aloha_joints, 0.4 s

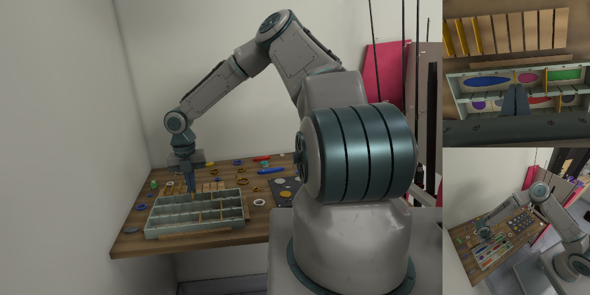R joints -96 -66 -125 96 -65 56 75, 423 -404 63, -1 0 -100, -98 -19 1, 1. Torso joints 536. Base. Camera 141 342 485, 21 -91 -35, -98 -18 -12
[-1.678, -1.156, -2.179, 1.670, -1.137, 0.984, 1.317, 0.01, 0.536, 0.000, 0.000, 0.000]

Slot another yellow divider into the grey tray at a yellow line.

[-1.689, -1.167, -2.183, 1.658, -1.139, 0.984, 1.318, 0.00, 0.536, 0.000, 0.000, 0.000]
